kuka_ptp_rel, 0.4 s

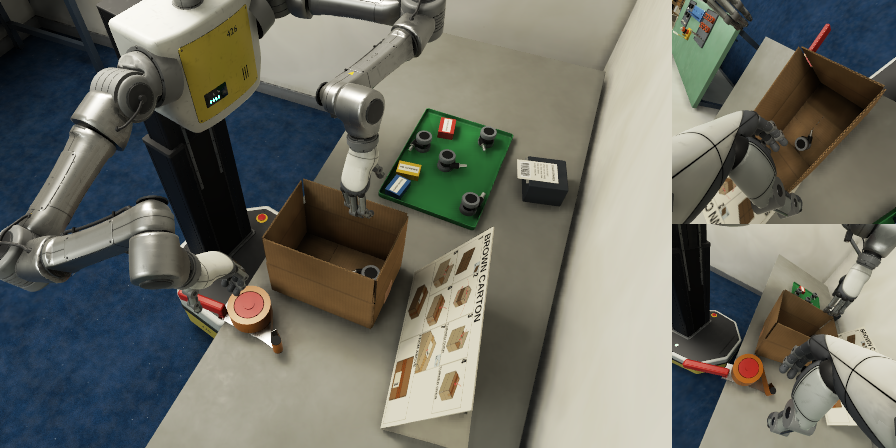R joints 16 72 7 121 106 -98 -41, 461 -423 1082, -2 -17 -99, 11 98 -17, 60, tips 12 13 134, 25 89 135, 6 89 136, -11 89 131. L joints 88 36 -76 114 79 -78 7, 562 -19 1080, 18 46 -87, -11 89 45, 74, tips 11 -6 134, 25 -96 135, 6 -96 135, -11 -97 131. Torso joints 786. Base. Camera 964 -682 1992, -36 48 -80, 81 59 -1

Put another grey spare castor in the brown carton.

R: PTP_REL {A1 -0.14, A2 -0.04, A3 0.05, A4 -0.15, A5 -0.05, A6 0.01, A7 -0.23}
L: PTP_REL {A1 -4.32, A2 17.29, A3 3.85, A4 11.47, A5 6.09, A6 2.37, A7 -20.48}
L: GRIP(74.2)
